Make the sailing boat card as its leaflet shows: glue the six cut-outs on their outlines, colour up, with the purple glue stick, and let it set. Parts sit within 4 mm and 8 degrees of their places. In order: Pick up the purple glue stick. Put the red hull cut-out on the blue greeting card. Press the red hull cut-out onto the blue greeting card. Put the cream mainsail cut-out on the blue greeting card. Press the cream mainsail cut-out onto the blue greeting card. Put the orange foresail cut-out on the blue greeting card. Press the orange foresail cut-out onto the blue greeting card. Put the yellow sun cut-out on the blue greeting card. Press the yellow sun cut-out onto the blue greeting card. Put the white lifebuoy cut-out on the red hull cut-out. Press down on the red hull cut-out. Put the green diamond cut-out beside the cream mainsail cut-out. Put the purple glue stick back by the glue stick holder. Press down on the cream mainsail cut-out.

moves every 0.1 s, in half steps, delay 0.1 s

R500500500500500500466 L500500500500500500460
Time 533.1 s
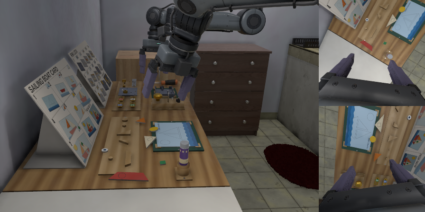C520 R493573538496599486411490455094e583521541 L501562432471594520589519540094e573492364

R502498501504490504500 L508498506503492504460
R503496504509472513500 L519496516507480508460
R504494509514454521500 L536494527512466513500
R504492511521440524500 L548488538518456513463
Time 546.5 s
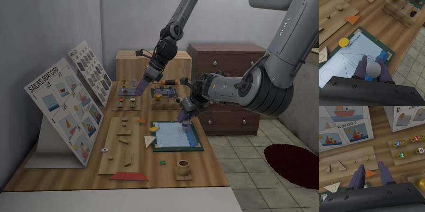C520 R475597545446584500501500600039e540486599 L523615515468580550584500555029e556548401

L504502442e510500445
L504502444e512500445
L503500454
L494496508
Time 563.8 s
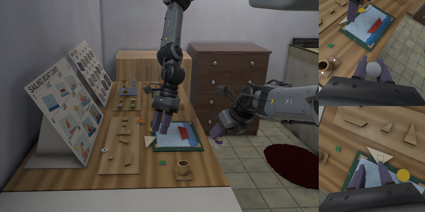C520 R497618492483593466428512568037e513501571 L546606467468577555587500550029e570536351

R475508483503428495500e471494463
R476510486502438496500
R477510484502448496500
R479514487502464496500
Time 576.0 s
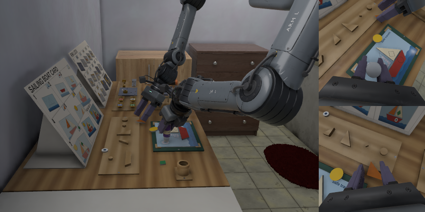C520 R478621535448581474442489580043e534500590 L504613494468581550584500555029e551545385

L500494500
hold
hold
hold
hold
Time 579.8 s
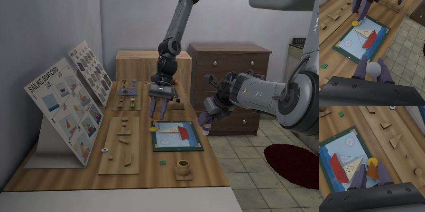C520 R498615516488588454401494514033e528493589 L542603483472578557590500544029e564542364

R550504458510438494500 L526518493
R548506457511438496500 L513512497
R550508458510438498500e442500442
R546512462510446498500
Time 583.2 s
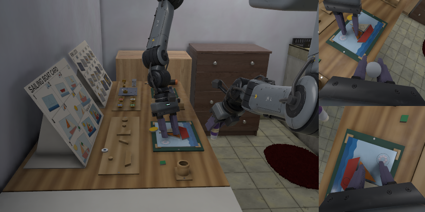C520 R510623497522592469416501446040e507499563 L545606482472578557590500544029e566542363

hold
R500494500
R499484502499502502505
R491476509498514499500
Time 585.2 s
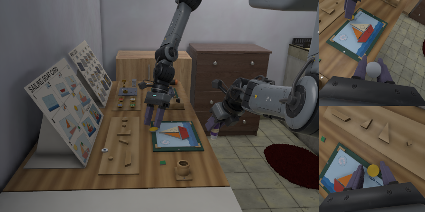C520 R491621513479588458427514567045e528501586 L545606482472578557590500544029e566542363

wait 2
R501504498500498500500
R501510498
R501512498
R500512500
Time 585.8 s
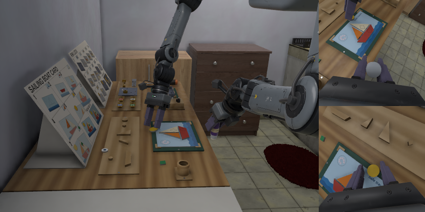C520 R492622513479588458426514566045e528502585 L545606482472578557590500544029e566542363

R500510500
R500506500
hold
hold
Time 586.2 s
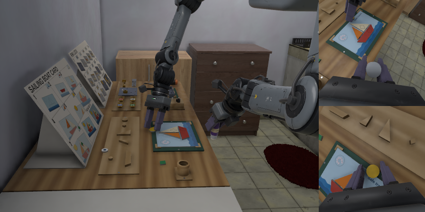C520 R492624513479588458426514566045e528503585 L545606482472578557590500544029e566542363

R500500500501500498497
hold
hold
hold
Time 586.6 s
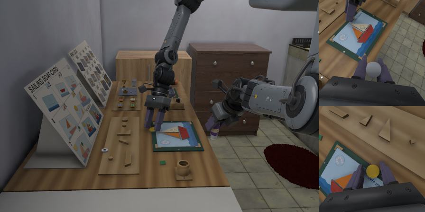C520 R492624513480589459426514566042e528503584 L545606482472578557590500544029e566542363

R500500500499500502497
hold
R502500501500500500497
hold
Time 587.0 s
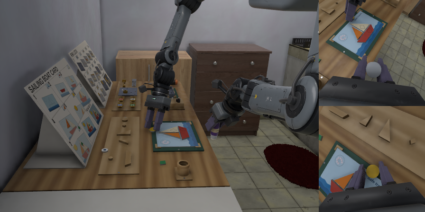C520 R492624513479588458426514566035e528503585 L545606482472578557590500544029e566542363

R500500500500500500497
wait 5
R500490500
R502478496
R507466481501504503500
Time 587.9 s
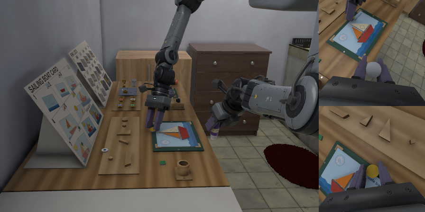C520 R492622513479588458426514566035e528502586 L545606482472578557590500544029e566542363

R516462459502510505500
R529472429504520509500 L501500498
R537486411507528513500e487540464
R537502413507526513500
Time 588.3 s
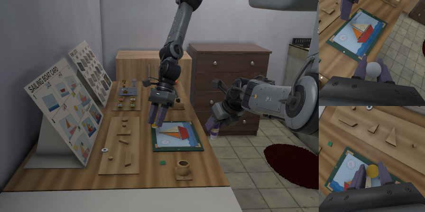C520 R497616499468588465436507576035e528505583 L545606482472578557590500544029e566542363

R530514430506520510500
R521522454504512504500
R511522474503506504500
R505514489
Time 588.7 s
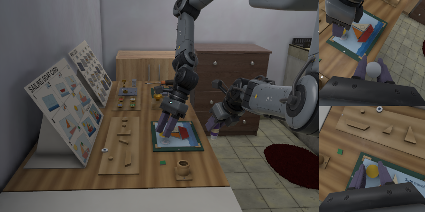C520 R502620488460587472444501583035e526515574 L545606482472578557590500544029e566542363

hold
hold
hold
R498506499
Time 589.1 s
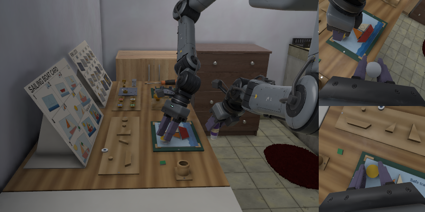C520 R503620487460587472444500583035e526516573 L545606482472578557590500544029e566542363

R498514499499500497500
R500514500
R500510500
hold
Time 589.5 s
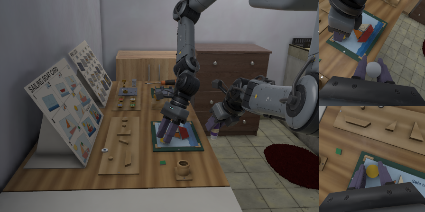C520 R502623487461588472444501583035e526517572 L545606482472578557590500544029e566542363

R500502500502500501507
R499500502
hold
hold
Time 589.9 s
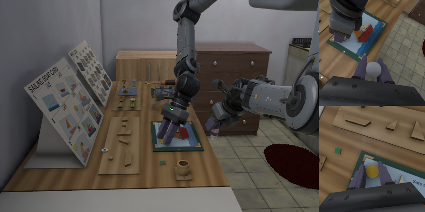C520 R502623487461588473444501583041e526517572 L545606482472578557590500544029e566542363

hold
hold
R500492500
R496486503
R484490519
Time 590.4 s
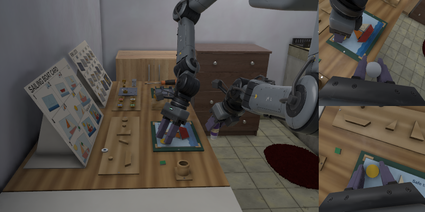C520 R502622488461588473444501583042e526516573 L545606482472578557590500544029e566542363

R474498534
R480504526
R494508508
R501510498
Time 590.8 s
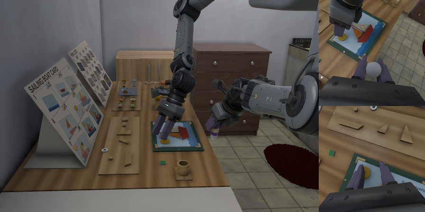C520 R498622492461588473444501583042e526514575 L545606482472578557590500544029e566542363

R500510500
hold
hold
R500494500 L488502519
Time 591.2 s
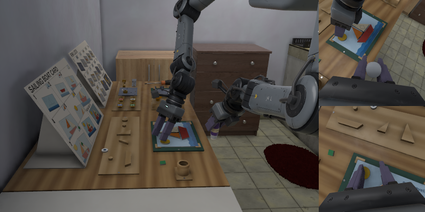C520 R498623492461588472444501583042e526514575 L545606482472578557590500544029e566542363

R496484498500502500497 L474504538
R475476492499504502500 L459504560500498500500
R452476480499506502500 L447508574498494499500e482524576
R428478466498510504500 L440510584496492498500e483524592
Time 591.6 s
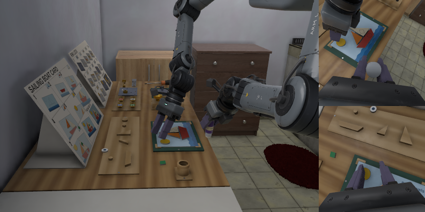C520 R493618490459587473446501584042e524513574 L537607494471578556589500546029e562546376

R411484460497514505500 L438514588496490498500e481518600
R402490458496516507497 L442516581496488498500
R403496456498518508500 L450516569496488498500
R405502457499518506497 L461514552496492498500
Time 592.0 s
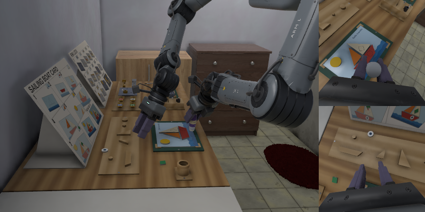C520 R475616482453585476455501589036e518516564 L526611511468580551585500552029e558549397

R407508458497516505500 L473514536498496499500
R418512463497514505500 L487514518
R435516470500510504500 L497510505
R455518478501506503500 L503506499
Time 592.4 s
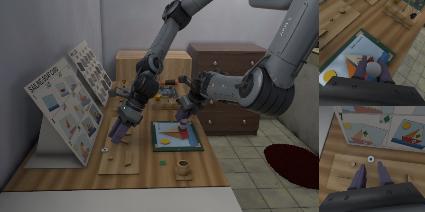C520 R455618474447583481466500594033e514520550 L521614518467581549584500555029e557548404

R473516487499502502500 L503504499
R488510496499500502497
R497504501500500500497
R500500500500500500497
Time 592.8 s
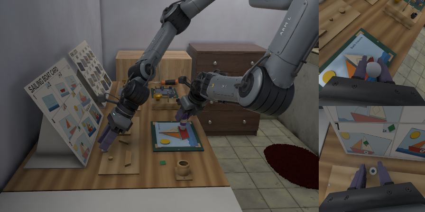C520 R450621472446582481467500595033e513521545 L521614518467580550584500555029e557548404

R501500498
hold
hold
hold
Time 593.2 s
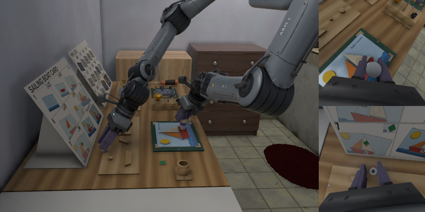C520 R450621471446582481467500595030e513521545 L521614518467580550584500555029e557548404

L503502499
hold
L496502498
L491500496
L492500489
L498500486
L507502486
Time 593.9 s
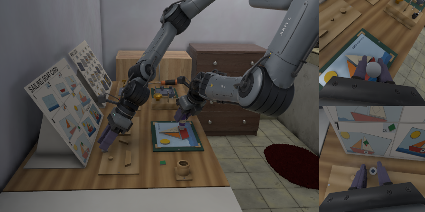C520 R450621471446582481467500595030e513521545 L520614516468580550584500555029e556548402

L513502491
L516500499
L514500507
L509500513e509504513
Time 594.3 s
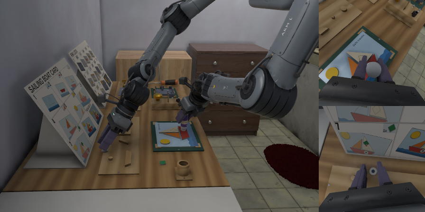C520 R450621471446582481467500595030e513521545 L522614515467580550584500555029e557548401

L501500516
L494500513
L487498507
L491488504
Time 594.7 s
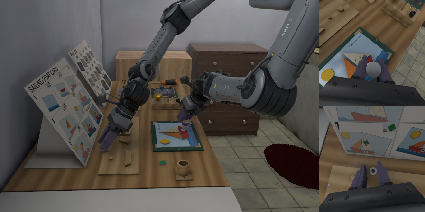C520 R450621471446582481467500595030e513521545 L522614518467581550584500555029e557549404

L495480502
L479486496
L460496491
L453506490
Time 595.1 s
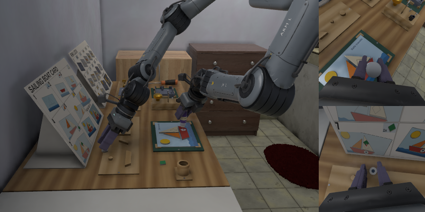C520 R450621471446582481467500595030e513521545 L517611517467580550584500555029e556548404

L462512492
L479512496
L493512496
L492508494
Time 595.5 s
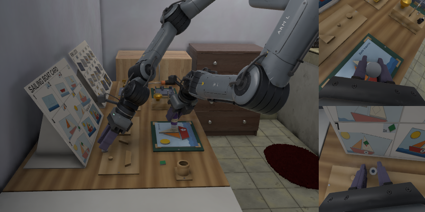C520 R450621471446582481467500595030e513521545 L511613516468581550584500555029e554547405

R500500500 L487502489
L496502485
L513500487e513506487
L523500498
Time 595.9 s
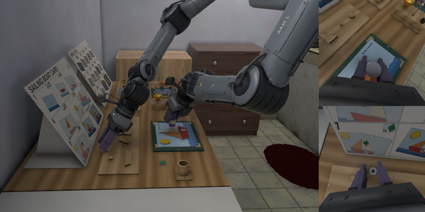C520 R450621471446582481467500595030e513521545 L511614514467580550584500555029e555548402

L521500511
L506500514
L495498511
L495488506
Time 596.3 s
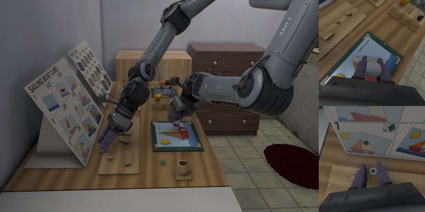C520 R450621472446582481467500595030e513521545 L513614516468581549584500555029e555548404

L498478504
L500484500
hold
hold
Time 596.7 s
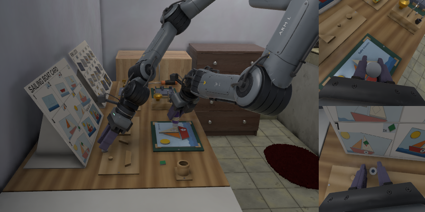C520 R450621471446582481467500595030e513521545 L513611516467581550584500555029e555548403

hold
hold
hold
L499500502
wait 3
R500502500
R500506500
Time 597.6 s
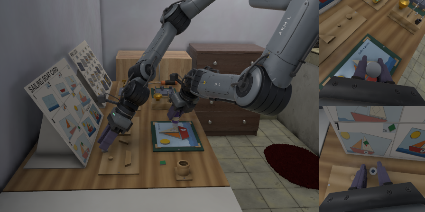C520 R450621471446582481467500595030e513521545 L513611516467580550584500555029e555548404

R502510501
R501512503
R499512502
R500508500
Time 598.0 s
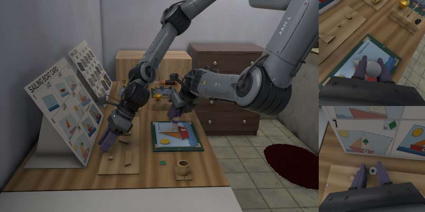C520 R450623472446582481467500595030e513522544 L513611516467580550584500555029e555548404

hold
R500502500
R500500500500500500497
R500500500
hold
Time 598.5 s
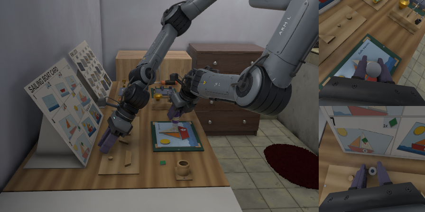C520 R450624472446582481467500595030e514523544 L513611516467580550584500555029e555548404

hold
hold
R500500500500500500497
hold
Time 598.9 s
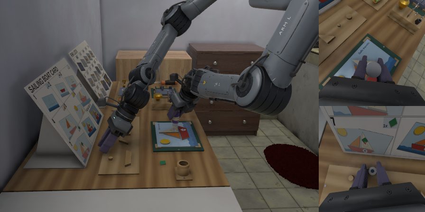C520 R450624472446582481467500595024e514523544 L513611516467580550584500555029e555548404

R500500500500500500497
hold
R500500500500500500497
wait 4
R500490500 L505478489
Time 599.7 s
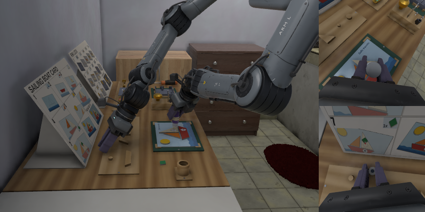C520 R450624472446582481467500595021e514523544 L513611516467580550584500555029e555548404

R504478502 L512454477
R521472513e497482532 L524444452502498501500
R545472527 L535444430e526502417
R572476543 L548458408504498502500e532496395
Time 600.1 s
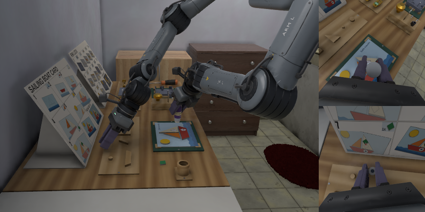C520 R455618475446582481467500595021e514519551 L518599506467580550583500555029e558548391

R589480554 L554476397504498502500e531486384
R597484557 L549494402504498502500e527476393
R597488557 L540510419504500502500e524476416
R598494560 L528520445e519482445
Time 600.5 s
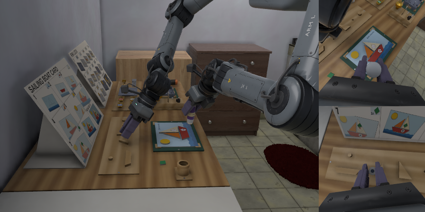C520 R473615485446582481467500595021e521515568 L527596487465578552583500556029e564544368

R598498560 L516520468
R598500560 L507512486
R598504560
R598508558
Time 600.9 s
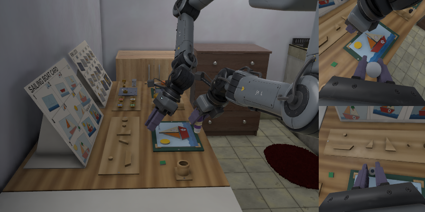C520 R498614499446582481467500595021e529512579 L530600481465578553583499556029e565542364

R595512556e558510536 L500500500
R582516550e568518534
R569516541e555514523
R546516529 L498500499499498502500
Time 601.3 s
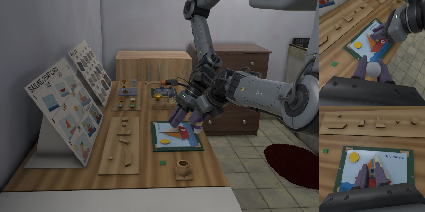C520 R517617510446582481467500595021e542515586 L530600481465578553583499556029e565542364

R527516518
R514510507 L500500500500500500500
hold
hold
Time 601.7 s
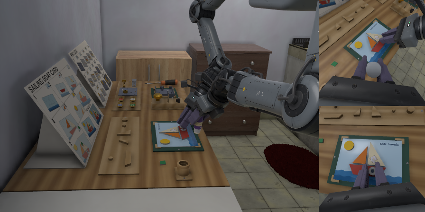C520 R521619513446582481467500594021e544516586 L530600481464578552583500556029e565542364

hold
R500506500
R499514502500498500500
R498514499 L500500500
